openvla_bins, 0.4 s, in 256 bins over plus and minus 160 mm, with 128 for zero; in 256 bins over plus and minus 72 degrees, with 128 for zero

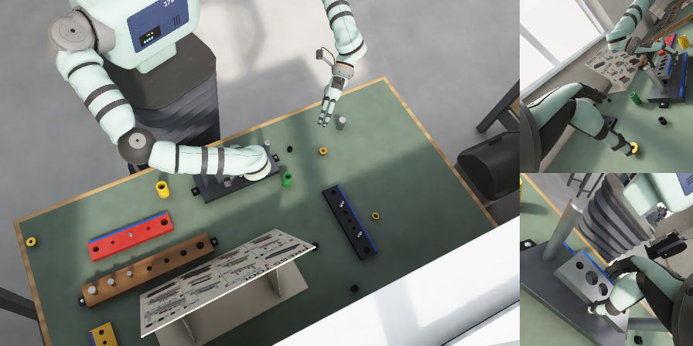R -71 -24 1309, -1 44 90, -43 -81 39, 49, tips 13 7 105, 20 69 105, 5 69 105. L 186 -178 1291, -25 69 68, 17 -66 73, 81, tips 13 10 103, 18 -89 104, 3 -90 105. Base. Camera 1229, 4 -45 -89

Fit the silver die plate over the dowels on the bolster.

127 135 144 129 128 126 110 128 128 128 128 128 128 128 128 128 128 128 128 128 128 128 255 128 128 128 128 128 128 128 128 128 128 128 128
